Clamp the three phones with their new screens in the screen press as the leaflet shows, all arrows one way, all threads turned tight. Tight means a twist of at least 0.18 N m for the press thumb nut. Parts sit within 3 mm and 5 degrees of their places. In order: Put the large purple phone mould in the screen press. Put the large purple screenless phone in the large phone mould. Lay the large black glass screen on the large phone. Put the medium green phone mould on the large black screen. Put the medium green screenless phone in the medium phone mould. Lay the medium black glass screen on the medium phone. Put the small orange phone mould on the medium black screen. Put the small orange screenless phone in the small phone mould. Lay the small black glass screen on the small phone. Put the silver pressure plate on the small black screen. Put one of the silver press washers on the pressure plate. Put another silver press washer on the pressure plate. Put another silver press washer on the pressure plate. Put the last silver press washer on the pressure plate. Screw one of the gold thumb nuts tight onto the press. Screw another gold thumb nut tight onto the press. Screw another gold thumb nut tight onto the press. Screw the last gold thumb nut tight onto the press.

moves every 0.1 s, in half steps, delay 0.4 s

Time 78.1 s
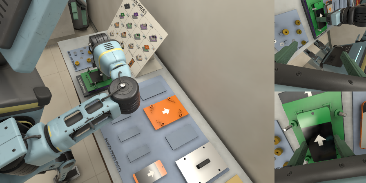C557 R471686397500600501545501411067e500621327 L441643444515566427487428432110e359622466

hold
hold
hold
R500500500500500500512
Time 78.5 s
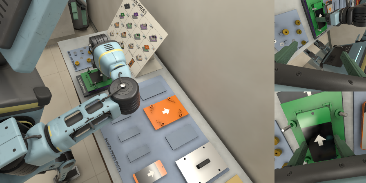C557 R471687397500600501545501411067e500621327 L441643444516566427487428432110e359622466

hold
hold
hold
R502494499
R502484499
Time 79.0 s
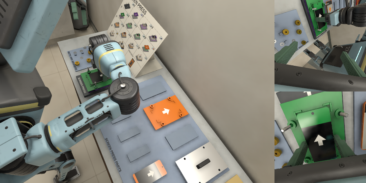C557 R471687397500600501545501411079e500622327 L441643444516566427487428432110e359622466

R506474492500502500500
R514464482500506500500
R525464468500512500497
R537470451500518500500
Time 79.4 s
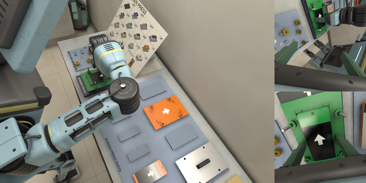C557 R471686397500600501545501411079e500621326 L441643444515566427487428432110e359622466

R551484437498522501497
R560496426498526501500
R565504419500528500497
R565506416499530498500
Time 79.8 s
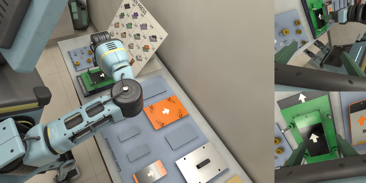C557 R475679392500600501539501408076e503618322 L441643444516566427487428432110e359622466

R565506416497530500497e523498408
R565506416498530501500e516500409
R567506419500530500497e509500407
R569506424500530500500e504504414
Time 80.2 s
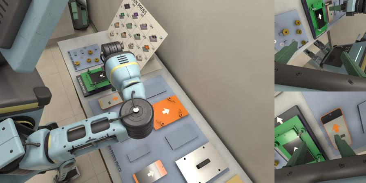C557 R489678374500600501518501402070e511617300 L441643444516566427487428432110e359622466

R573504428499530498497
R577506433499530498500
R582506441500528500497
R587506447498528501500
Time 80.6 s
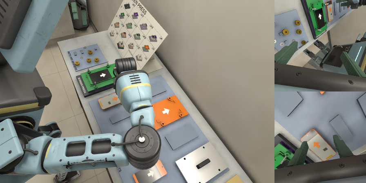C557 R504680356500600501495501400064e514617280 L441643444516566427487428432110e359622466

R594506455499530498497
R597506462499530498500
R597506468500530500497
R594504471500528500500e500500500
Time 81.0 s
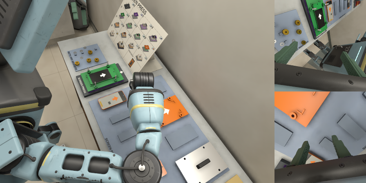C557 R519681344500600501476501403058e513619269 L441643444516566427487428432110e359622466

R578504477499522498497
R555502486500516497500
R530502492502510499497
hold
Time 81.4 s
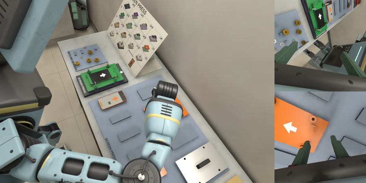C557 R542682335499600500453500412052e512622264 L441643444516566427487428432110e359622466

R502500499500500500497
hold
R500500500499500498497
hold
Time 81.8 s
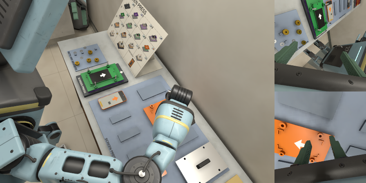C557 R550682332500600501446500416046e513622265 L441643444516566427487428432110e359623466

R498500501500500500497
hold
R500500500500500500497
hold
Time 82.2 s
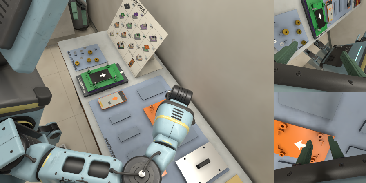C557 R550683332500600500446500416040e513622265 L441643444516566427487428432110e359622466

R500500500500500500497
hold
R500500500500500500497
R500504500500500500496
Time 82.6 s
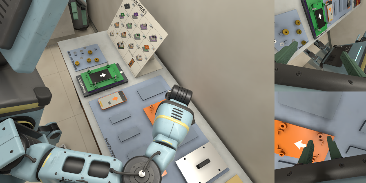C557 R550683333500600500446500416034e513622265 L441643444515566427487428432110e359622466

R500512500
R498522501
R497534503
R497540503
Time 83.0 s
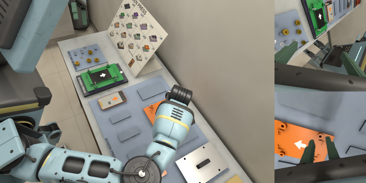C557 R550683333500600500446500416027e513622265 L441643444515566427487428432110e359622466

R498534501
R500524500
R500514500
R500506500
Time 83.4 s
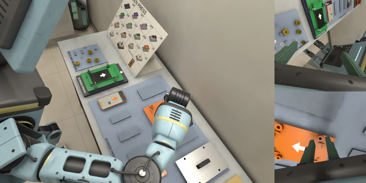C557 R549689333500600500446500416027e513625266 L441643444515566427487428432110e359623466

hold
R500500500500500500473
hold
hold
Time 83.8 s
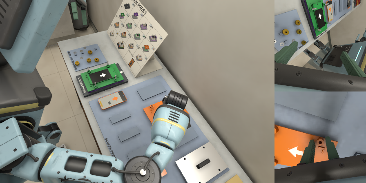C557 R549693333500600500446500416027e513626266 L441643444515566427487428432110e359622466

hold
hold
hold
R498490501
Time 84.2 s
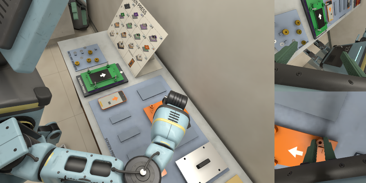C557 R549693333500600500446500416018e513626266 L441643444515566427487428432110e359622466

R493480504
R477468513
R462460520
R444458530
R430466538e499476508
R416474544e500478516
R409478548e503482524
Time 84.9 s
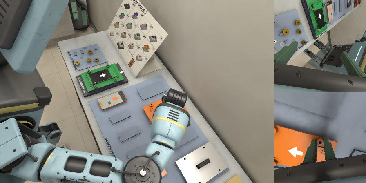C557 R546688335500600500446500416018e513624266 L441643444515566427487428432110e359622466

R408480549e502486533
R408480549e502486538
R408482549e501486544
R408480549e498478552
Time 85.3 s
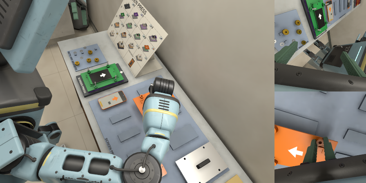C557 R533682342501600500446500416018e513620268 L441643444515566427488428432110e359623466

R406478551
R408480549
R409478551
R409482548
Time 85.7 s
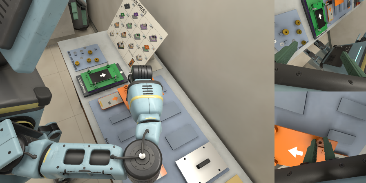C557 R513678353500600500446500416018e513617276 L441643444515566427488428432110e359622466

R408480549
R409482548
R418488546
R431496540
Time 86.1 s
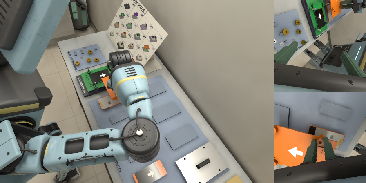C557 R490673365500600500446500416018e511612294 L441643444515566427487428432110e360623466

R446508529
R462516520
R480518510
R491516505
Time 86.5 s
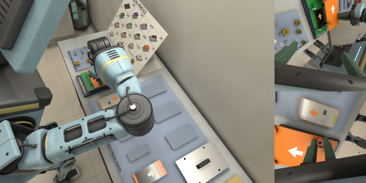C557 R474670374500600500446500416018e508609306 L441643444515566427487428432110e360623466

hold
hold
hold
R500502500502502499500
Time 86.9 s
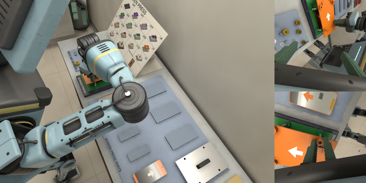C557 R465673379500600500446500416018e505610314 L441643444515566427487428432110e359623466

R502506499
R502510499e498496501
R501512502
R501514502
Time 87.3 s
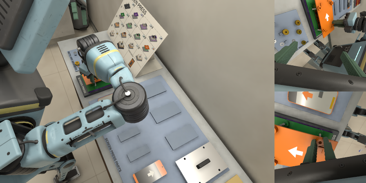C557 R464674379500600501445501416018e505610314 L441643444515566427487428432110e359623466

R500518500
R500518500
R500520500
R500518500
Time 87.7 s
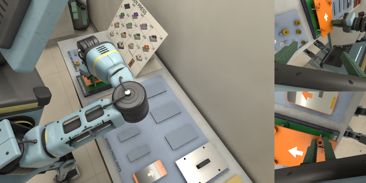C557 R465676379500600501445501416018e505610314 L441643444516566427487428432110e359622466

R500512500
R500506500
hold
hold
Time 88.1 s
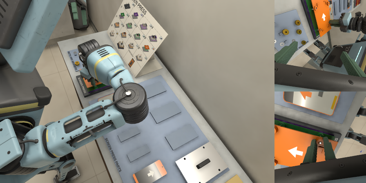C557 R465681379500600501445501416018e505613315 L441643444515566427487428432110e359622466

hold
R500500500
hold
R500504500501500502500
R498506501
R500508500
R500510500
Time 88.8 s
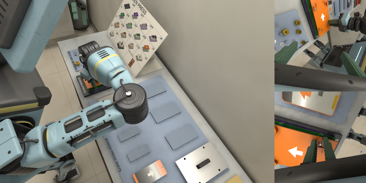C557 R465682379500600501445501416018e505614315 L441643444516566427487428432110e359622466

R500510500
R500510500
R500508500
hold
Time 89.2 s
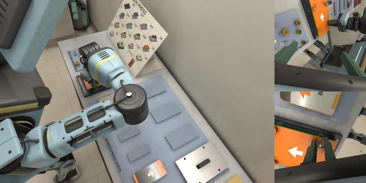C557 R465684379500600501445501416018e506615315 L441643444515566427487428432110e359622466

hold
hold
R498500501500500500510
hold
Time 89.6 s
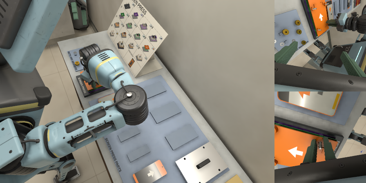C557 R465685379500600501445501416018e506616315 L441643444515566427487428432110e359622466

R500500500
hold
R502496499
R502486499500498500500
R503476497500494500500
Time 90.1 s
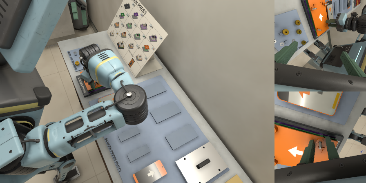C557 R464685379500600501445501416028e506616315 L441643444515566427487428432110e359622466

R506468495500490500500
R513468491500482500540
R519478488500476500540
R524492485500470500540
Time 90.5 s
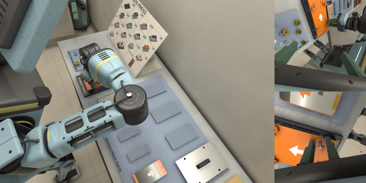C557 R465683379500600501447501415028e506615314 L441643444515566427487428432110e359622466

R525502483499466498528
R527506482499464498500
R527508482500462500500
R528508481500462500500
